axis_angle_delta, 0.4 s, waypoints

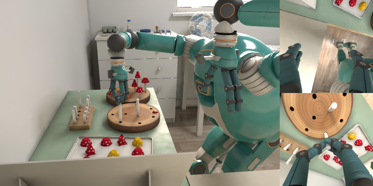R 522 -30 133, 2 8 -100, -49 87 6, 0, tips 0 -9 145, 12 2 147, -12 8 147. L 295 325 263, 0 0 -100, 0 -100 0, 126, tips 0 75 145, 12 -74 147, -12 -74 147. Base. Camera 677 874 528, -24 -90 -37, -96 27 -1

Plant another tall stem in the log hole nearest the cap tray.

right position: 0.0 0.0 -1.2; rotation: -0.77 0.61 0.18 0.1; thumb: 0.0 0.3 -0.1; index: 0.0 0.0 -0.1; middle: 0.0 -0.4 -0.2
left position: 0.0 0.1 0.0
base: 0.0 0.0 0.0
